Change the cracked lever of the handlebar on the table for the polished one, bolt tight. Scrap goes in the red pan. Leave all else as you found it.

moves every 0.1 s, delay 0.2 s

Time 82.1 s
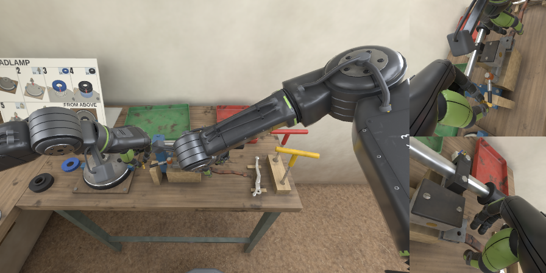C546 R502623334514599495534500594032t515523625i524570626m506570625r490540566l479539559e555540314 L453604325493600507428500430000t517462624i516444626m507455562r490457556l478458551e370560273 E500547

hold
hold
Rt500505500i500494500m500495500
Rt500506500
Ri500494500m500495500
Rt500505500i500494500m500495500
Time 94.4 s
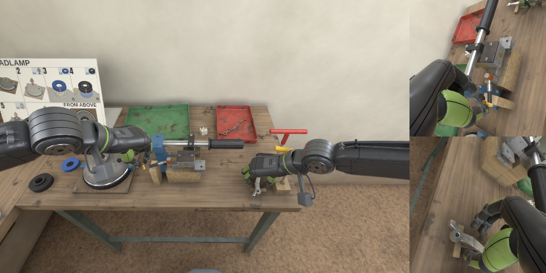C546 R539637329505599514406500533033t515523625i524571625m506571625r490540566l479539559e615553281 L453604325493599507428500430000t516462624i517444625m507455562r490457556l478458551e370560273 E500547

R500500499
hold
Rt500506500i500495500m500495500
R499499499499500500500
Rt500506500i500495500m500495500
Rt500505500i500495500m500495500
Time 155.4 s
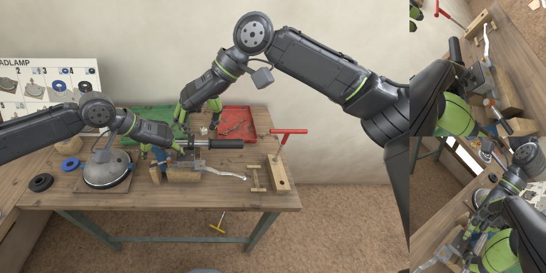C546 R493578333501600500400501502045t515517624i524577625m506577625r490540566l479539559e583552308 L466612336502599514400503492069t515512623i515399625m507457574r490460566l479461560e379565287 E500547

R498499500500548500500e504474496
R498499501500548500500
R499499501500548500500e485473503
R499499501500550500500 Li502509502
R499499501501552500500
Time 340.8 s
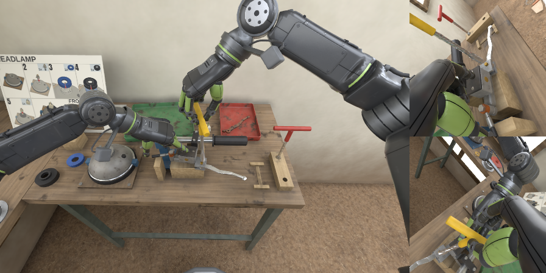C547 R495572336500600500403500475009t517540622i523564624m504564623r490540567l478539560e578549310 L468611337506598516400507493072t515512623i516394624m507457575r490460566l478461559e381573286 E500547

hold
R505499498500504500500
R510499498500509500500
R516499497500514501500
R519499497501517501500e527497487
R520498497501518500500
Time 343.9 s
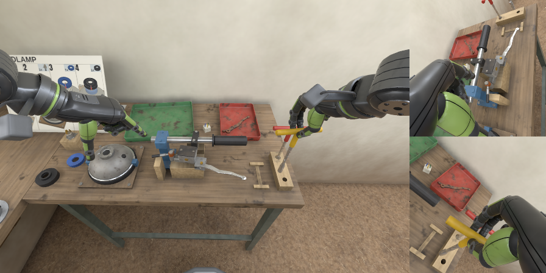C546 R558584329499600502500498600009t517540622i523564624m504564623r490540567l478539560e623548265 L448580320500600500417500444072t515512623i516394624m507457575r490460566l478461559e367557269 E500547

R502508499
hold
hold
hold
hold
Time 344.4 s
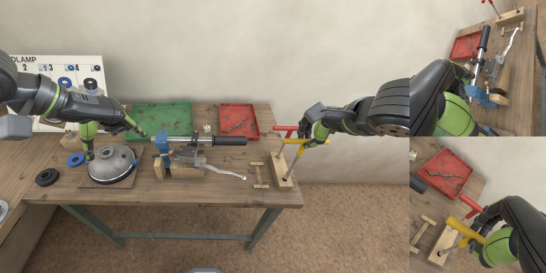C546 R561588329499600502504498600009t517540622i523564624m504564623r490540567l478539560e625550262 L448580320500600500417500444072t515512623i516394624m507457575r490460566l478461559e367557269 E500547

hold
R499498499 L499499499
hold
hold
hold
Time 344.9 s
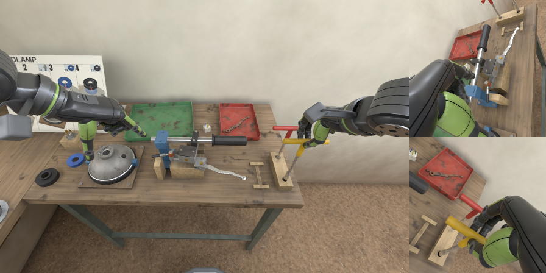C546 R560588329499600502504498600009t517540622i523564624m504564623r490540567l478539560e624550262 L447580320500600500417500444072t515512623i516394624m507457575r490460566l478461559e367557269 E500547

R501502500
R501506500
hold
R500501499
hold
hold
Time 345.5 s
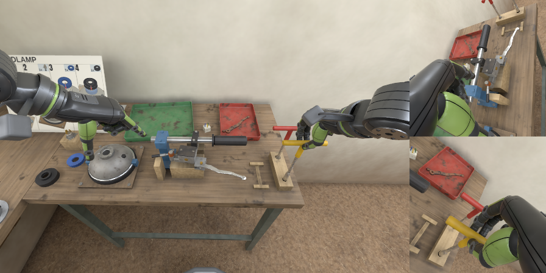C546 R561590329499600502504498600009t517540622i523564624m504564623r490540567l478539560e625551262 L447580320500600500417500444072t515512623i516394624m507457575r490460566l478461559e367557269 E500547

hold
R500499499
R500500499
R500501499
R500503499
R500504499
R500504499
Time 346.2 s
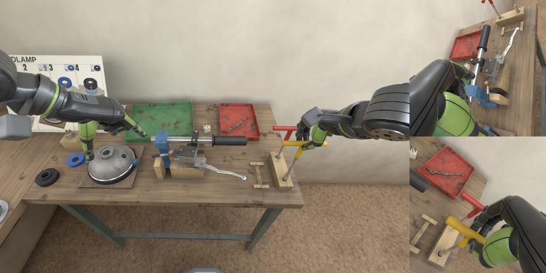C546 R561591329499600502504498600009t517540622i523564624m504564623r490540567l478539560e625551262 L447580320500600500417500444072t515512623i516394624m507457575r490460566l478461559e367557269 E500547

R500504499
R500504499
R500504499
R500498499
hold
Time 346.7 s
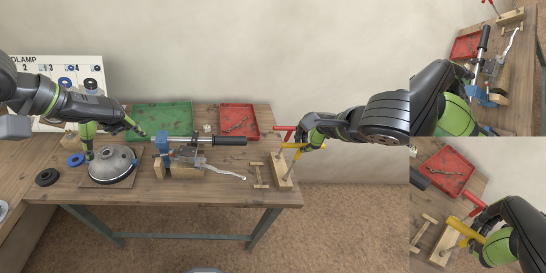C546 R561593329499600502504498600008t517540621i523564624m504564623r490540567l478539560e625552262 L447580320500600500417500444072t515512623i516394624m507457575r490460566l478461559e367557269 E500547

hold
hold
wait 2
R500495499
R500492499
R500490499
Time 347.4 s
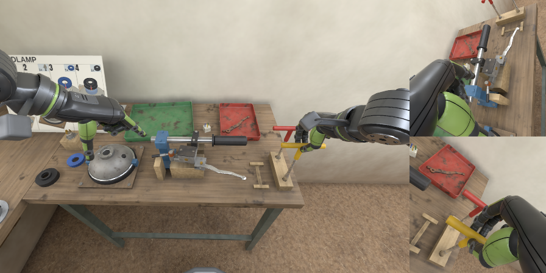C546 R561593329499600502504498600009t517540621i523564624m504564623r490540567l478539560e625551262 L447580320500600500417500444072t515512623i516394624m507457575r490460566l478461559e367557269 E500547

R500490499
hold
hold
hold
R499499499
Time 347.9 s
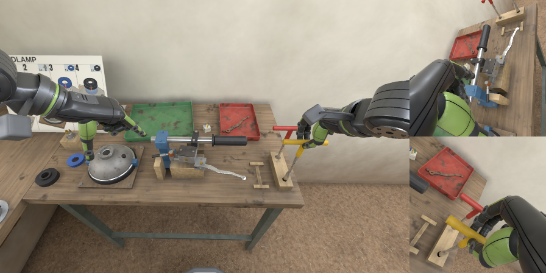C546 R561590329499600502504498600009t517540621i523564624m504564623r490540567l478539560e625551262 L447580320500600500417500444072t515512623i516394624m507457575r490460566l478461559e367557269 E500547

R498500498
R498501498
R499503499
R500504499
R500505498
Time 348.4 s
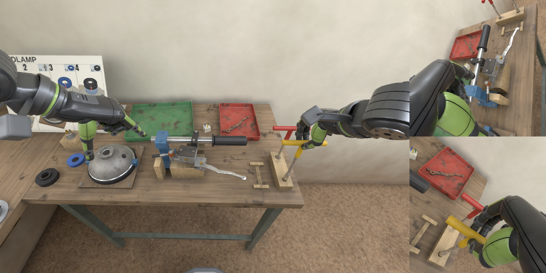C546 R560591329499600502504498600009t517540621i523564624m504564623r490540567l478539560e624551263 L447580320500600500417500444072t515512623i516394624m507457575r490460566l478461559e367557269 E500547

R500505498
R500504499
R500503499
hold
hold
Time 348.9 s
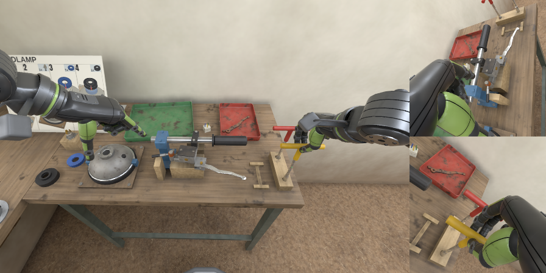C546 R560594329499600502504498600009t517540621i523564624m504564623r490540567l478539560e625552262 L447580320500600500417500444072t515512623i516394624m507457575r490460566l478461559e367557269 E500547

hold
R500499499
R500500499
R500502499
R500503499
R499504499
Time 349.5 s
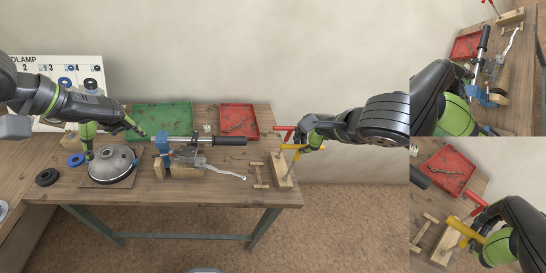C546 R560594329499600502504498600009t517540621i523564624m504564623r490540567l478539560e625552262 L447580320500600500417500444072t515512623i516394624m507457575r490460566l478461559e367557269 E500547

R499505499
R500505499
R500504499
hold
hold
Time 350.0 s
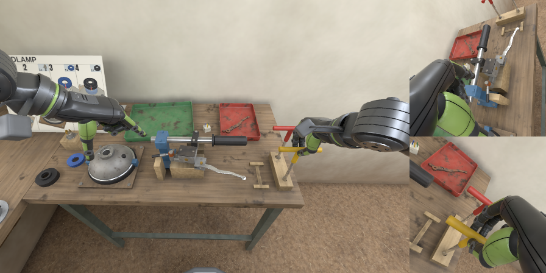C546 R560598329499600502504498600009t517540621i523564624m504564623r490540567l478539560e625553262 L447580320500600500417500444072t515512623i516394624m507457575r490460566l478461559e367557269 E500547

hold
R500499499
R500501499
R500502499
R500501499
R500498499
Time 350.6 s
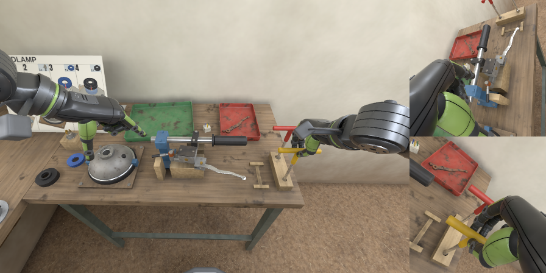C546 R560599329499600502504498600009t517540621i523564624m504564623r490540567l478539560e625553262 L447580320500600500417500444072t515512623i516394624m507457575r490460566l478461559e367557269 E500547

hold
hold
R500499499
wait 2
Rt500508497i500496499m500496499
R500499499t500501500i500499500m500499500
Rt500498500i500502500m500502500
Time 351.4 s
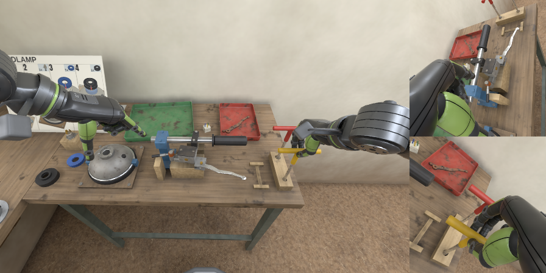C546 R560598329499600502504498600010t518540622i523565625m504564623r490540567l478539560e625553262 L447580320500600500417500444072t515512623i516394624m507457575r490460566l478461559e367557269 E500547

Rt500496500i500504500m500504500
Rt499486501i500510500m500510500
Rt498478502i500514501m501515502
Ri501509501m501509502
Rt499489501m502504501
hold
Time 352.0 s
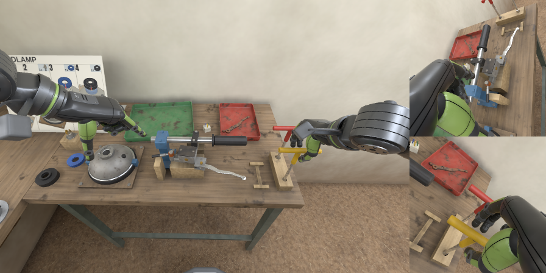C546 R560598329499600502504498600044t516519624i523579626m505579625r490540567l478539560e625553262 L447580320500600500417500444072t515512623i516394624m507457575r490460566l478461559e367557269 E500547

hold
Rt500499500m500501500
hold
hold
hold
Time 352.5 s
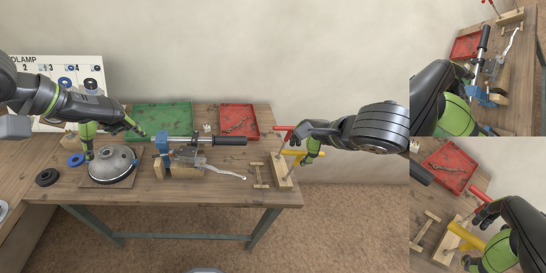C546 R560598329499600502504498600049t515515624i524579626m506579625r490540567l478539560e625553262 L447580320500600500417500444072t515512623i516394624m507457575r490460566l478461559e367557269 E500547

hold
hold
R500497499
R500494499
R500488499
